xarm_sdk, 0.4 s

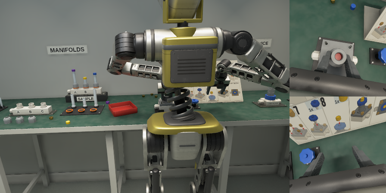R 392 -280 105, 52 -1 -85, -2 -100 0, 76. L 378 20 81, 57 -4 -82, -6 -100 1, 37. Base. Camera -751 155 451, 95 0 -30, -1 -100 -3
right.set_servo_cartesian([391.5, -279.7, 105.0, 179.8, -31.4, -1.1])
right.set_gripper_position(591)
left.set_servo_cartesian([377.8, 20.4, 80.6, 179.2, -34.9, -2.8])
left.set_gripper_position(286)
base.move(0.0, 0.0, 0.0)

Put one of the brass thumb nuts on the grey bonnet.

right.set_servo_cartesian([391.6, -279.6, 105.0, 179.8, -31.4, -1.1])
left.set_servo_cartesian([377.7, 21.3, 86.5, 179.2, -34.8, -2.8])
left.set_gripper_position(435)
base.move(-0.2, 0.0, 0.0)
